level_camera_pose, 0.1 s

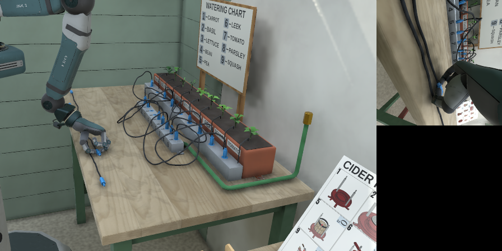R -276 607 1124, 31 80 -52, 88 -3 48, 2, tips 16 34 105, 18 59 107, 7 44 64. Base. Camera 1427, 2 39 92, 100 -6 0
R431652531531580448588497548002t500500500i500500500m500500500 B500500500

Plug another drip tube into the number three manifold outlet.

R431652531531580448588497548000t502507497i501493498m500501499
